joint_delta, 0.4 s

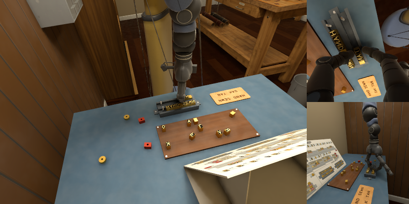R joints -8 105 -62 125 -20 -19 5, 217 -641 48, 0 0 -100, -16 99 0, 72, tips 0 -22 174, 15 20 178, -15 125 156. Torso joints 884. Base. Camera 353 -1179 528, -34 65 -68, 92 38 -10

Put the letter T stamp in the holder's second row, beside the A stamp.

R506522503513495513520512t500488504i500500500m500501499 B500500500
